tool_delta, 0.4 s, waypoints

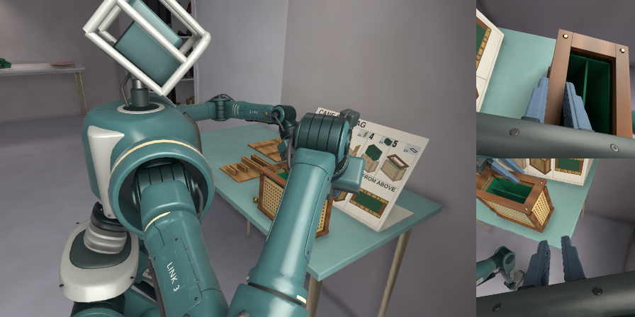R 180 280 507, 32 71 63, 90 -1 -44, 17. L 218 394 785, 35 71 -61, -86 -1 -50, 20. Base. Camera 1321, 1 40 92, 100 -2 0

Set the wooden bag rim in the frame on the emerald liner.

L494501507500500500480 B500500500
